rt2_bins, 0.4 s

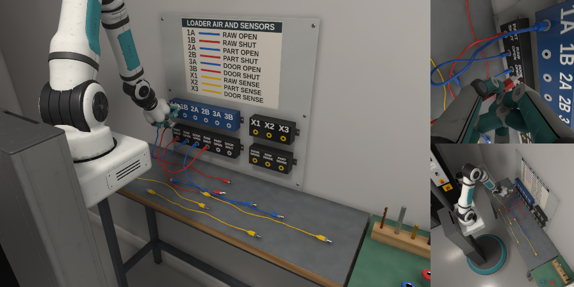R 538 182 1128, 60 8 -79, 37 -91 19, 14, tips 0 -9 146, -14 4 120, 15 22 108, -6 8 147, 20 7 92. Base. Camera -322 -642 1646, 73 51 -46, 56 -83 -4

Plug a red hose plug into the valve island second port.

0 164 144 135 129 122 94 254 128 128 128 128 128 128 128 128 128 128 128 128 128 128 128 128 128 128
